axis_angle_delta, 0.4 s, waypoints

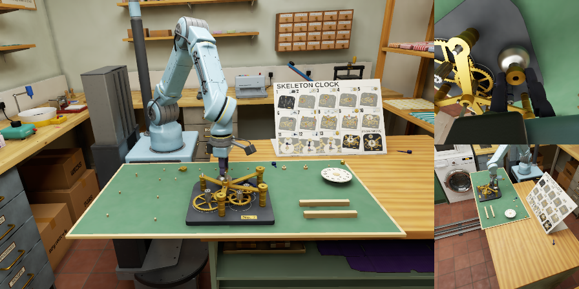R 331 -438 80, 0 1 -100, 25 97 1, 24. Base. Camera 364 -1211 482, -6 92 -38, 100 4 -5

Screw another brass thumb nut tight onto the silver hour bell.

position: -1.1 0.6 -0.2; rotation: -0.01 0.01 -1.00 55.6; gripper: 1.7
base: 0.0 0.0 0.0
